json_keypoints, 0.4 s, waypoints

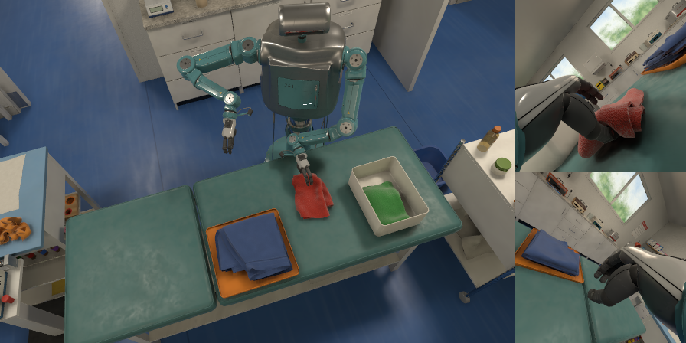R 480 -261 963, 39 0 -92, 92 0 39, 26, tips 15 27 124, 21 67 126, 4 68 125. L 462 99 745, 63 35 -70, -61 -33 -72, 68, tips 15 -6 124, 21 -88 125, 4 -89 125. Base. Camera 1377 151 2253, -52 -17 -84, -21 98 -7
{"right": {"points": [433.6, -261.1, 1073.8, 458.9, -260.9, 954.3, 501.4, -260.9, 972.1], "thumb": [14.9, 26.5, 123.9], "index": [21.2, 67.4, 125.5], "middle": [3.9, 67.8, 124.9]}, "left": {"points": [386.3, 57.3, 828.5, 434.7, 84.3, 713.4, 488.4, 113.7, 776.4], "thumb": [15.1, -5.6, 124.5], "index": [21.1, -88.3, 125.4], "middle": [3.7, -88.6, 125.3]}, "base": [0.0, 0.0, 0.000]}

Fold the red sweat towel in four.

{"right": {"points": [433.4, -261.0, 1073.4, 458.7, -260.8, 953.9, 501.0, -260.8, 971.7], "thumb": [15.0, 26.4, 123.9], "index": [21.2, 66.7, 125.5]}, "left": {"points": [375.2, 50.7, 831.7, 420.8, 76.0, 712.4, 481.9, 109.3, 785.7], "thumb": [15.0, 2.1, 124.5], "index": [21.2, -94.5, 125.4], "middle": [3.7, -94.8, 125.3]}}
